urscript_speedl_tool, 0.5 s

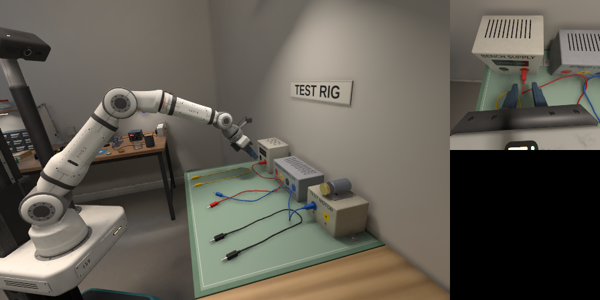R 98 345 885, 56 80 20, 35 -1 -94, 28. Camera 442, -3 33 94, 100 9 0

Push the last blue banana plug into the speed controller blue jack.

speedl(in_tool([-0.072, 0.044, -0.074, 0.70, 0.01, -0.93]), a=5)
rq_move(189)
